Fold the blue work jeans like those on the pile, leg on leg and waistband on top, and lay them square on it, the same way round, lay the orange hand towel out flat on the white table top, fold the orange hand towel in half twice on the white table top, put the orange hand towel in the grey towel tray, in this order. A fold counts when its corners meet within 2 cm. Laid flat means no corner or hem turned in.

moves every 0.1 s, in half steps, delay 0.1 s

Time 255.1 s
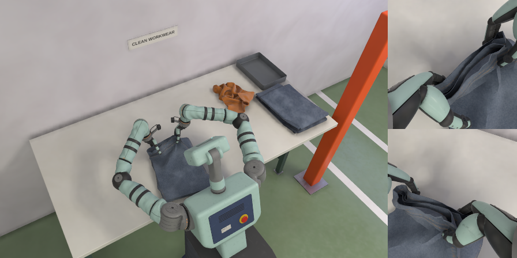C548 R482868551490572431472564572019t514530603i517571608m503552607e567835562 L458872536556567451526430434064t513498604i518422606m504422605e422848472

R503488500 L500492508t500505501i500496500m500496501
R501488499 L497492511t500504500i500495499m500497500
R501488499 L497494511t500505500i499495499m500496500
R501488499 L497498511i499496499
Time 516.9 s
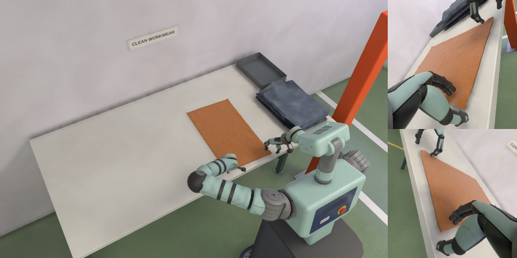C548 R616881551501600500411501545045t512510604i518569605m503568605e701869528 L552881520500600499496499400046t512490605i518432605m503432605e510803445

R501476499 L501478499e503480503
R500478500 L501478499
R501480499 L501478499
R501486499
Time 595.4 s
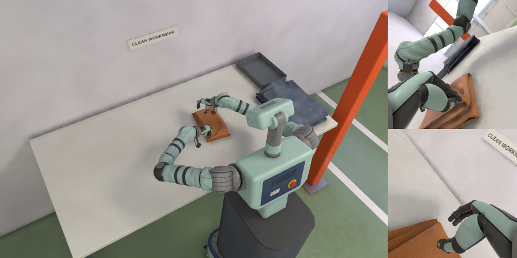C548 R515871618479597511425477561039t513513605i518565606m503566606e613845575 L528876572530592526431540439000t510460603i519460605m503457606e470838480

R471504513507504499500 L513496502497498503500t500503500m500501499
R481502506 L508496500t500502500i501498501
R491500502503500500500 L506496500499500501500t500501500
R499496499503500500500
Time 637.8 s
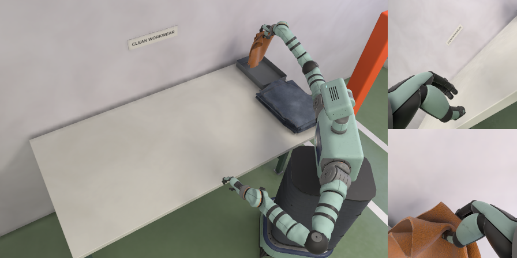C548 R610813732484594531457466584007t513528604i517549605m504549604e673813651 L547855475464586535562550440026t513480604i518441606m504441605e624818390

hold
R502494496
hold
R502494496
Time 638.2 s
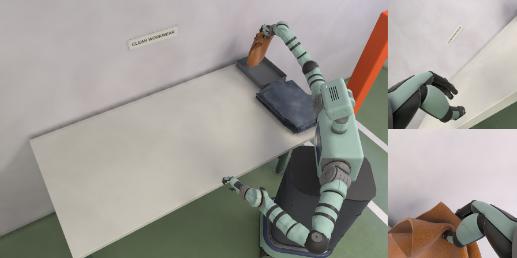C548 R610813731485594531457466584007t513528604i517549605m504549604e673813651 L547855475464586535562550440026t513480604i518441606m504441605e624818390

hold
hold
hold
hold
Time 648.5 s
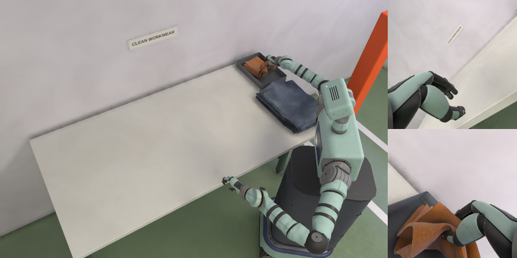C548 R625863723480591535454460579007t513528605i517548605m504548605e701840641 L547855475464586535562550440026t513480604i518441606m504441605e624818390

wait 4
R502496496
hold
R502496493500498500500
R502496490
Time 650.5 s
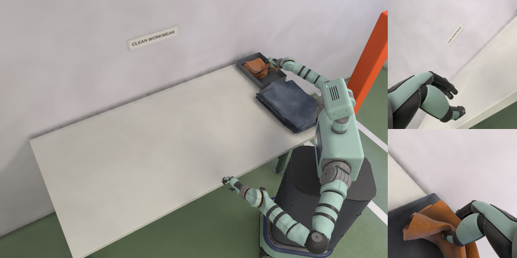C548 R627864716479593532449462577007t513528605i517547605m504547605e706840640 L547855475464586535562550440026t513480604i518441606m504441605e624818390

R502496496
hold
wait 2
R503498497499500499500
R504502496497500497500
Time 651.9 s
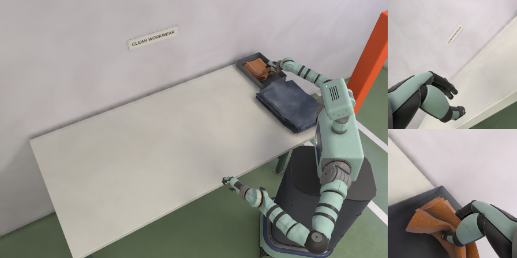C548 R629870713486597521447475581007t513527605i517547605m504547604e707838640 L547855475464586535562550440026t513480604i518441606m504441605e624818390

R504510496492500494500
R504512496492500494500
R505512493492500494500
R506510495492500497500
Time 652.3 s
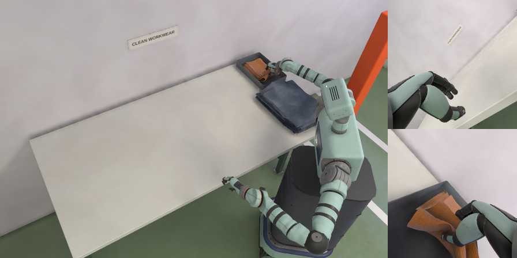C548 R630873712491598515447482583007t513527605i517547605m504547604e706837641 L547855475464586535562550440026t513480604i518441606m504441605e624818390

R506508497492500497500
R503506497493500495500
R501504499496500496500
R503504497497500497500
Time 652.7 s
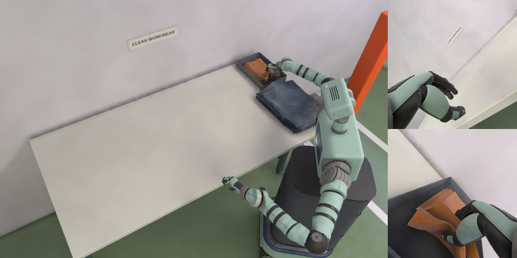C548 R630876711494599510446488584007t513527605i517547605m504547604e704836642 L547855475464586535562550440026t513480604i518441606m504441605e624818390

hold
hold
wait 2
R503496497t501520493i499489496m500495499
R505496493t501512496i500495498m500499500
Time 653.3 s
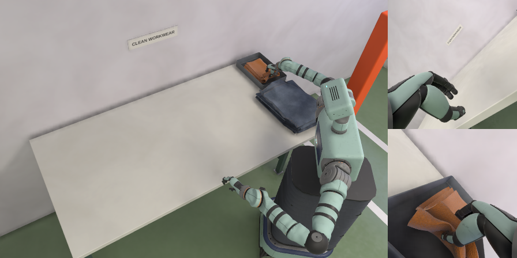C548 R630877711495599509446490584007t513527605i517547605m504547604e704836642 L547855475464586535562550440026t513480604i518441606m504441605e624818390

R505496493497500500500t500504499i500502500m500503501
R504496496496500498500t500501499i501504500m500504500
R503496494494500497500t499499499i500507500m500507500
R503496494494500497500t499500499i500504500m500504500
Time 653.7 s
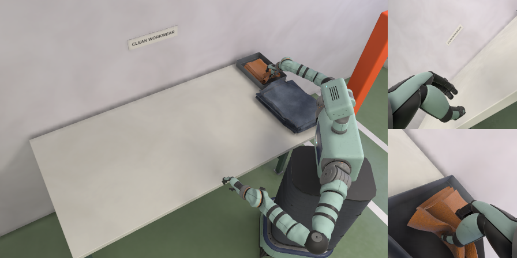C548 R631877710496600507446492584012t513526605i518551605m504550605e705835642 L547855475464586535562550440026t513480604i518441606m504441605e624818390

R503496494494500497500t499496499i500507499m500507500
R505494493494500497500i500504500m500503501
R505494493493500495500t500493500i500505500m500505500
R505492493493500495500t500496500
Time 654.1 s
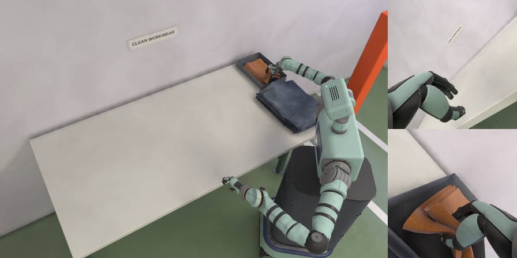C548 R632876709498600502446497584022t512522604i518557605m504557605e704834643 L547855475464586535562550440026t513480604i518441606m504441605e624818390

R505490493493500495500t501496501i500503500m500504500
R506488495493500495500i500502500
R504484496492500494500t500497500i500503500m500503500
R502478496489500494500i500502500
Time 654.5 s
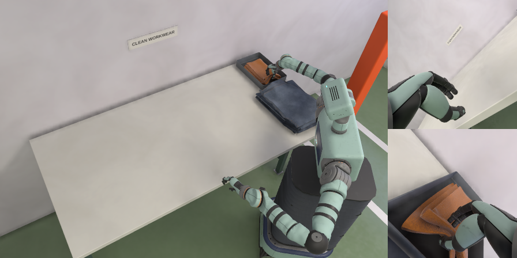C548 R633875708502600497446504584030t513518605i518561605m504561605e703831644 L547855475464586535562550440026t513480604i518441606m504441605e624818390

R500472497488500492500t500499500
R500466500489500494500
R500466503494500497500
R500466503
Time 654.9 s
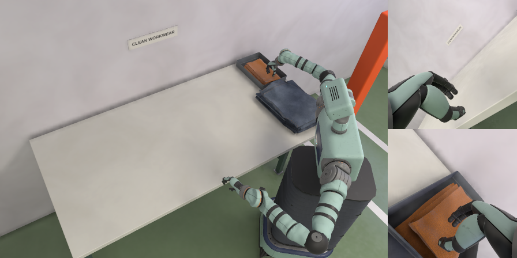C548 R633869707507599489446513583033t513516605i518562605m504562605e700826646 L547855475464586535562550440026t513480604i518441606m504441605e624818390

R498468504503500500500
R498472507506500503500
R498482504
R500492500
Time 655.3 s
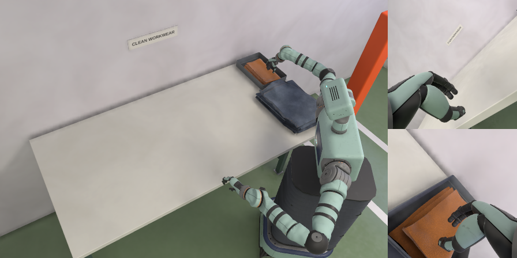C548 R632864709506599491446511584033t513516605i518562605m504562605e699823647 L547855475464586535562550440026t513480604i518441606m504441605e624818390

hold
hold
R501496499
hold
R500496500
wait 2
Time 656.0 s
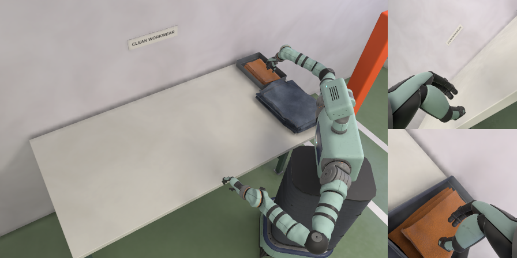C548 R632863709506599491446511584033t513516605i518562605m504562605e699823647 L547855475464586535562550440026t513480604i518441606m504441605e624818390

hold
R500496500501504501500
R497494503501508504500
R494492505501512507500
R491492508502516509500t500499500i500501500m500501500
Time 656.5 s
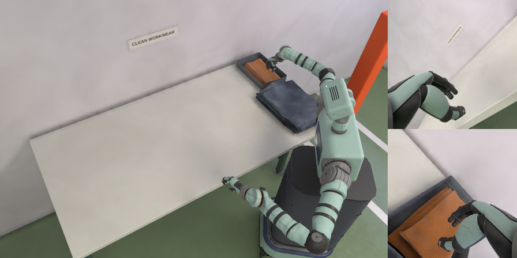C548 R631863710504599491449510585033t513516605i518562605m504562605e699823647 L547855475464586535562550440026t513480604i518441606m504441605e624818390

R488492511502518509500
R488492514501522510500
R485492513502524511500
R485492513504524510500t500499500i500501500
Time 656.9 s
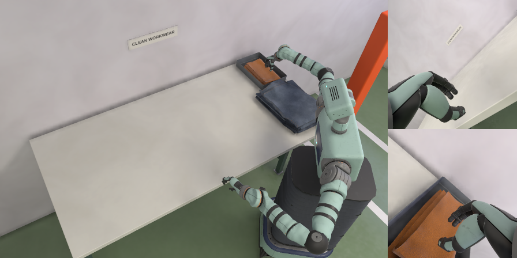C548 R628862713496600492461506592035t512516605i518563605m504563605e696822648 L547855475464586535562550440026t513480604i518441606m504441605e624818390

R485492513502522511500
R485494513502522511500t500499500m500501500
R485496513504524510500
R487496515502524511500t500499500i500501500m500501500
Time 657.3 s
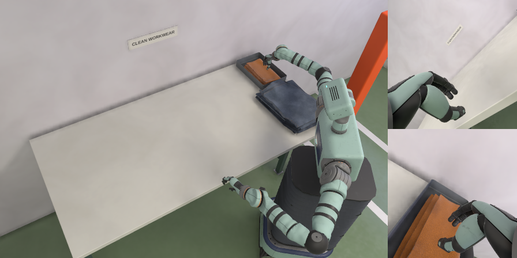C548 R624861716487599495478502597036t512515605i518564605m504564605e693822649 L547855475464586535562550440026t513480604i518441606m504441605e624818390

R485494513502522511500
R485494513504522510500t500499500m500501500
R485496513505524512500
R485496513505524512500t500499500i500501500
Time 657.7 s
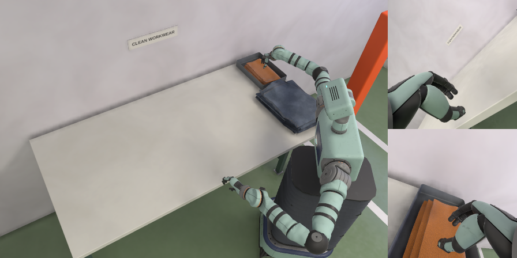C548 R620861720478598500496499600038t512514605i518565605m504565605e689822650 L547855475464586535562550440026t513480604i518441606m504441605e624818390

R485498513507522510500
R482500513508522509500m500501500
R482502513510522508500
R482502513510522508500t500499500
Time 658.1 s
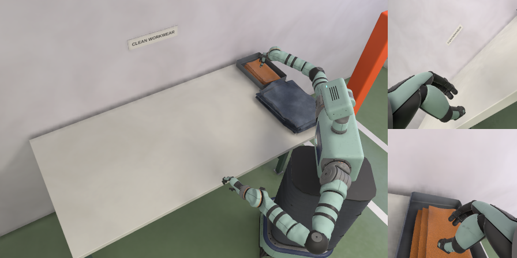C548 R615862724471595509514495599039t512514605i518565605m504565605e684824650 L547855475464586535562550440026t513480604i518441606m504441605e624818390

R482504513510524508500
R484508515510524508500i500501500
R484508515510522508500
R482508513510522508500t501499500i500501500m500501500
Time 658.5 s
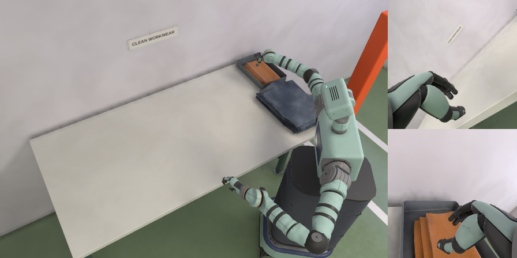C548 R611863728469593520532490594040t512513605i518566605m504566605e676827650 L547855475464586535562550440026t513480604i518441606m504441605e624818390

R482512513510522508500
R481514515511524509500t500499500i500501500
R482516513511524509500t500499500
R484518512510522508500
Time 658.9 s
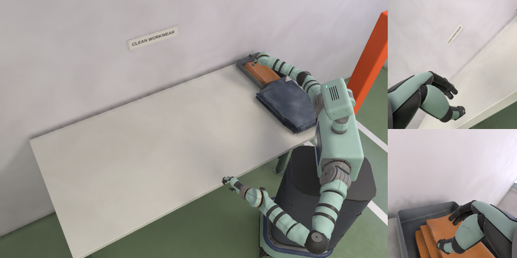C548 R607867732468589533549486586042t513512605i518567605m504567605e666831648 L547855475464586535562550440026t513480604i518441606m504441605e624818390

R484522509510518505500
R487526506510514505500m500501500
R491524505507510505500
R494516503504508502500
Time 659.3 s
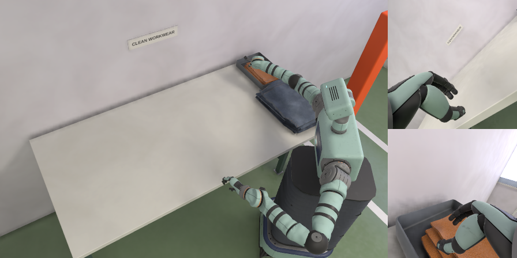C548 R603872735469585543561483577043t513512605i518567605m504567605e655834645 L547855475464586535562550440026t513480604i518441606m504441605e624818390

R500506500503504500500
hold
R503496497
hold
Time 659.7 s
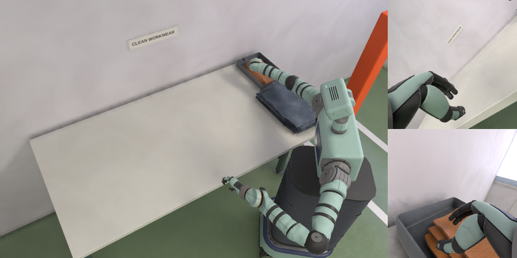C548 R602875736470584546564482575043t513512605i518567605m504568605e651835644 L547855475464586535562550440026t513480604i518441606m504441605e624818390

hold
R503498497
R503500497
R501502499
R501504499
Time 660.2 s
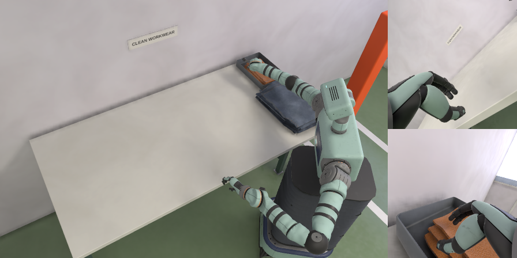C548 R602876736470584546564482575043t513512605i518567605m504568605e651835644 L547855475464586535562550440026t513480604i518441606m504441605e624818390

R503506497501502501500
R504508499
R504508499499502501500
R501508499
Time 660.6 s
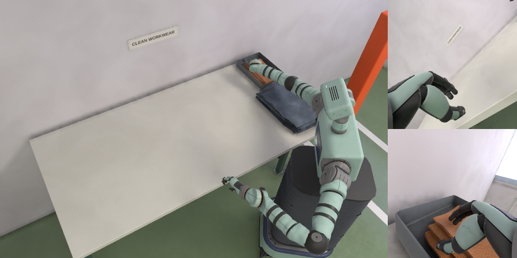C548 R602878736470583546565482574043t513512605i518567605m504568605e650836643 L547855475464586535562550440026t513480604i518441606m504441605e624818390

R503508497
R503504497
R503502497
R503500497
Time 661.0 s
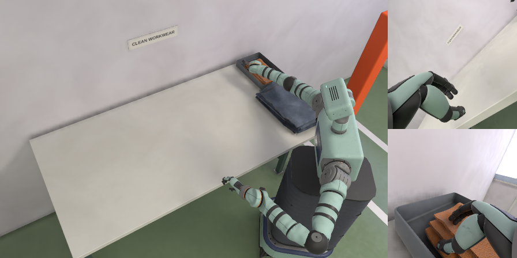C548 R602880736470584546565483574043t513512605i518567605m504568605e648836642 L547855475464586535562550440026t513480604i518441606m504441605e624818390

R501498499
hold
hold
Rm500499500
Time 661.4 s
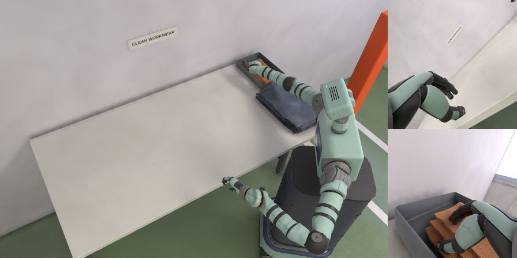C548 R602881736470584546565483574043t513512605i518567605m504568605e647836642 L547855475464586535562550440026t513480604i518441606m504441605e624818390

hold
R503498497m500498500
R503498497503500497500
R504498499504498496500t500503500i500498500m500499500
R504498499504496496500t501510499i500494500m500497500
R506496500503496497500t501517497i499490499m500495499
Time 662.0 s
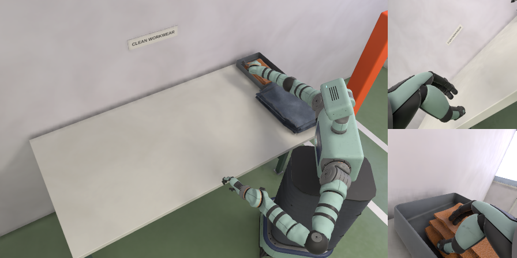C548 R602881736471583547564480574041t513513605i518566605m504566605e647836642 L547855475464586535562550440026t513480604i518441606m504441605e624818390

R506496500503496497500t501519496i499487498m500493499
R506496500503494497500t501516496i500489497m500492498
R506496500504494499500t500508498i500493499m500493499
R504496499503494500500t500502500i500497500
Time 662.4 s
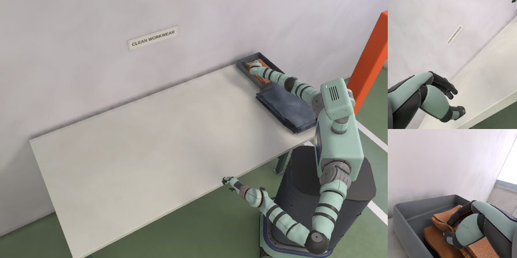C548 R603881737471583548561477576011t514532601i517553603m504560604e650837642 L547855475464586535562550440026t513480604i518441606m504441605e624818390

R506498497501494499500t499497502i500500501m500497501
R504496499501494499500
R506496500501492499500t499497502
R506496500t499497501i500501501
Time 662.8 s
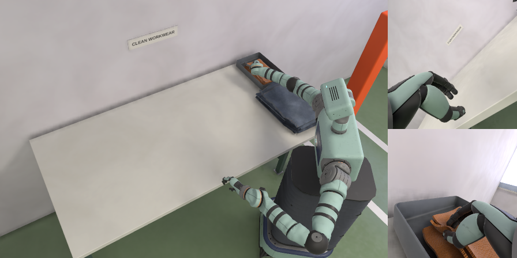C548 R604881737470582548557475578011t514530602i517552604m504556605e653838643 L547855475464586535562550440026t513480604i518441606m504441605e624818390

R506496500500498500500m500499500
Rt500498501
Rt500498500
hold
Rt499498500i500501500
hold
Rt500502500i500499500m500499500
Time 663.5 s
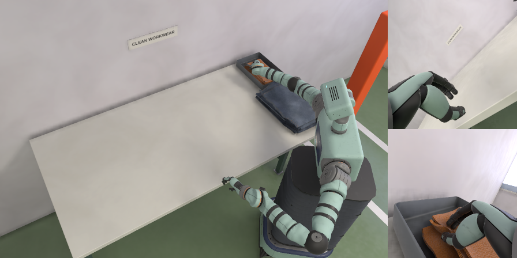C548 R604881737469582548555475579016t513526604i517554605m504555605e655838644 L547855475464586535562550440026t513480604i518441606m504441605e624818390

R504496502t500504500i500498500
R506494503t501508499i500495499m500497500
R506494503t501513496i500492497m500496499
R506494503t501515494i500490496m500494498
R506494503i500491497
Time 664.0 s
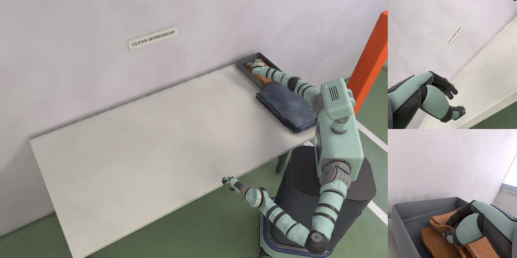C548 R605880738469582548555475580006t514532603i517550604m504553604e655837644 L547855475464586535562550440026t513480604i518441606m504441605e624818390

R504494502m500496499
hold
Rt501512495
Rm500496499
Ri499491497
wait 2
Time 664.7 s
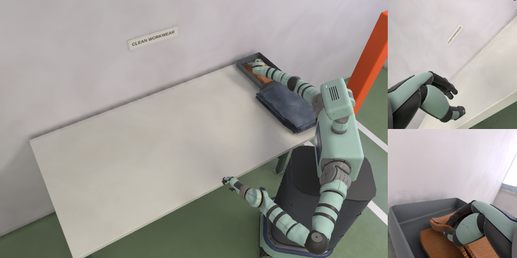C548 R605880739469582548555475579003t514533603i518549604m504549604e654837644 L547855475464586535562550440026t513480604i518441606m504441605e624818390

Rt501513495
Rm500496499
hold
Rt501514495
Ri500490497
R501492499m500496498
R501488499m500495498
R503486497t500515494i499489496
R503486497
R503486497
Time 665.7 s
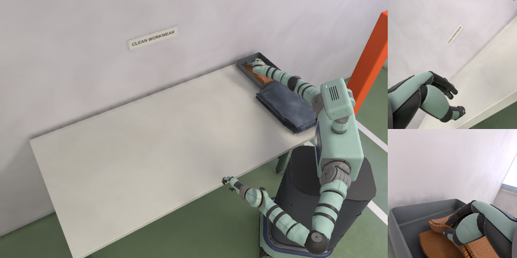C548 R605879739469582548555475580003t514533603i519548605m504549604e655837644 L547855475464586535562550440026t513480604i518441606m504441605e624818390

R501486499m500495498
R501490499
hold
hold
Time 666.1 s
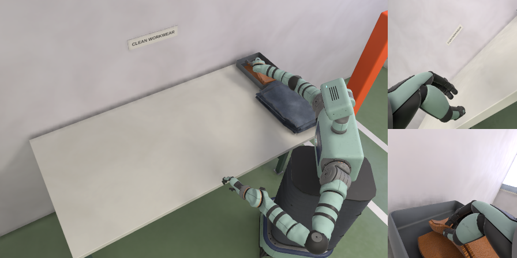C548 R605877739469582548555475580003t514533603i519548605m503548604e656836645 L547855475464586535562550440026t513480604i518441606m504441605e624818390

R502496496501498501500
hold
R502494493500498500500
R499492490500496500500
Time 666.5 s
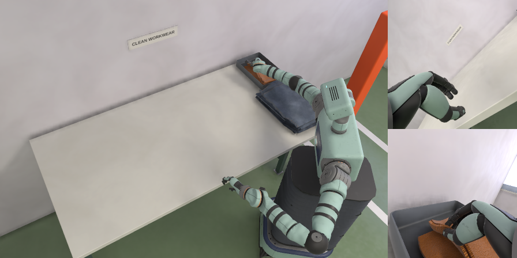C548 R605877739468582548554475580003t514533603i519548605m503548604e657836645 L547855475464586535562550440026t513480604i518441606m504441605e624818390

R501494489500496500500
R501496489500496500500
R499494490501496499500
R499494490501494499500
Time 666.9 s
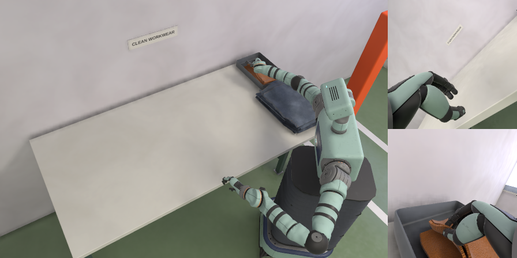C548 R604876737467582547552474582003t514533603i518548605m503548604e660837645 L547855475464586535562550440026t513480604i518441606m504441605e624818390

R501494489e515494505
R501494489500496500500
R498492489500494500500
R498494489500494500500
